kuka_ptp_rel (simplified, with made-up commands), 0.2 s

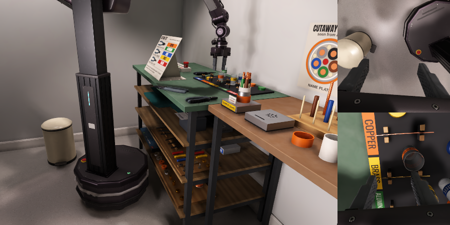R joints 28 97 -82 76 -38 17 31, 216 -665 952, 0 1 -100, 74 -68 -1, 52. L joints 72 81 -117 134 -56 -32 103, 228 279 979, 0 0 -100, -50 -87 0, 75. Torso joints 928. Base. Camera -1189 -924 1187, 87 36 -35, 39 -92 2

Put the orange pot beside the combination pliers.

R: PTP_REL {A1 1.32, A2 -3.80, A3 3.13, A4 -7.00, A5 -5.29, A6 0.79, A7 -0.08}
L: PTP_REL {A1 -0.03, A2 0.16, A3 -0.04, A4 0.05, A5 0.12, A6 -0.04, A7 -0.17}
